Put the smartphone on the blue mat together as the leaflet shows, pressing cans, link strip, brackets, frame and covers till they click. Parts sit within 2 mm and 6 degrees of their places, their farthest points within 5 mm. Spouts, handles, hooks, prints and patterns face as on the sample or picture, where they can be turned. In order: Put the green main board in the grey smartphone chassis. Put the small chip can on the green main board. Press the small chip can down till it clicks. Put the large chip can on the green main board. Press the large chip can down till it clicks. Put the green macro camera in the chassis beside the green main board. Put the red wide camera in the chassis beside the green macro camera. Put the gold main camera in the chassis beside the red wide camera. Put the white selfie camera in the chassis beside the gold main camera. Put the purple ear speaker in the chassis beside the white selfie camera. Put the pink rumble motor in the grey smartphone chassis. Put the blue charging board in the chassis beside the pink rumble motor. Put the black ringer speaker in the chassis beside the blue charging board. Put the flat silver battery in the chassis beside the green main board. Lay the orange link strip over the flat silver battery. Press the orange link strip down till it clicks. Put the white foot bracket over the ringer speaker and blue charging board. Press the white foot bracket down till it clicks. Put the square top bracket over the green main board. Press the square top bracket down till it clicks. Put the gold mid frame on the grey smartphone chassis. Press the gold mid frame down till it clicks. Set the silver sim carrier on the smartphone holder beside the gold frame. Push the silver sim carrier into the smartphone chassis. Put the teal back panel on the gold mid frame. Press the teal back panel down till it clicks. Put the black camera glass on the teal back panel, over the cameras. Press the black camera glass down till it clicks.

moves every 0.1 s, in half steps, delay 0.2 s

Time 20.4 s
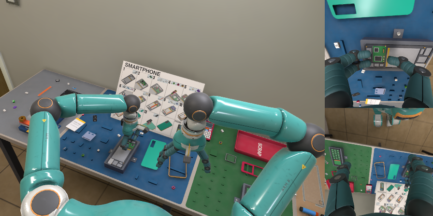C540 R531648363500600499401500513126t500425646i512574647m488574647e604604355 L484705431499600500465500406032t500526630i512476631m488476631e416637400

L450476494501480498500i500505500m500505500
L419486493500464500500t500497500i500505500m500505500e431480467
L401494492500456500500i500505500m500505500
L397496491500456500500t500498500
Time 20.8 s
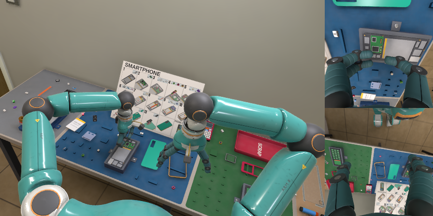C540 R531648363500600499401500513126t500425646i512574647m488574647e604604355 L473701430500600501479501402021t500520630i512482631m488482631e407634396

L395500490500456500500t500497500
L395500490500458500500t500499499i500501499m500502499
L398500490499458502500t500498498i500503499m500503499
L398500490499458502500t500500499i500501500m500501500
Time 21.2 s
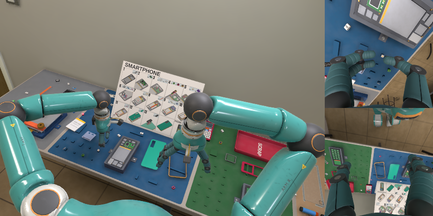C540 R531648363500600499401500513126t500425646i512574647m488574647e604604355 L447700427500600501516501401015t500517629i512485630m488486630e389633384

L395500490500456500500t500498499i500502499m500502499e445492439
L398502490500456500500t500499501i500499500m500499500
L399506491500456500500
L410514492499460502500i500499501
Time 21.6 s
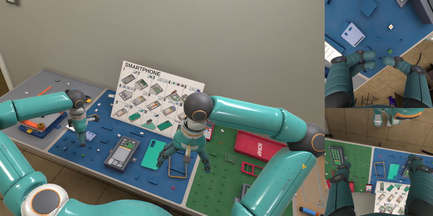C540 R531648363500600499401500513126t500425646i512574647m488574647e604604355 L427700425500600500544500410012t500516628i512487630m488487630e377632370

L440522496499476502500i500499501
L474528497
L494518499
L500506500500500500500
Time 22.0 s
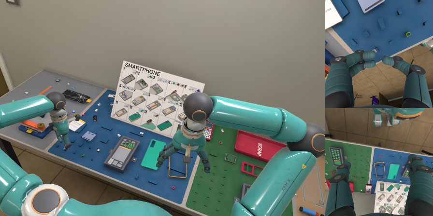C540 R531648363500600499401500513126t500425646i512574647m488574647e604604355 L414705424500600500560500420013t500516629i512486631m488486630e372633363

hold
L500500500
L500500500500502500500m500499500
L499502502500510500500
L496504502500524500500
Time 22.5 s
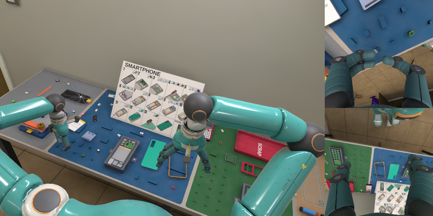C540 R531648363500600499401500513126t500425646i512574647m488574647e604604355 L414706424500600500559500419013t500516629i512486631m488486630e372633363

L493508505500546500500
L487510506500564500500
L486512508498570499500
L488512509498568499500
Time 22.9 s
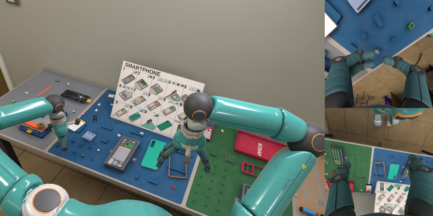C540 R531648363500600499401500513126t500425646i512574647m488574647e604604355 L412708425500600500525500403013t500516629i512486631m488485630e372634363

L492510507498552499500
L494506503500534500500
L497502501500516500500
hold
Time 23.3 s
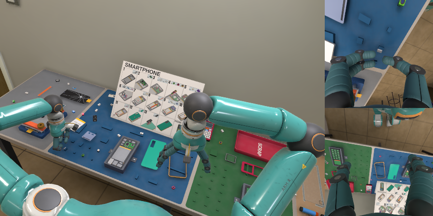C540 R531648363500600499401500513126t500425646i512574647m488574647e604604355 L410709426500600500492500400013t500516629i512486631m488485630e372635364

L500500500500500500500
hold
L500502500
L500510500500502500500
L500518500e504496505
L500524500500502500500
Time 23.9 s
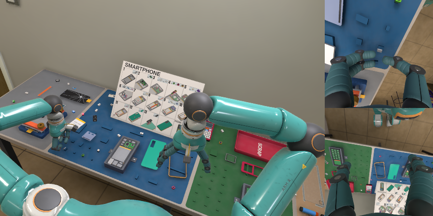C540 R531648363500600499401500513126t500425646i512574647m488574647e604604355 L410710426500600500489500401013t500516629i512486631m488485630e372636364

L502524501
L500522500
L500516500
hold
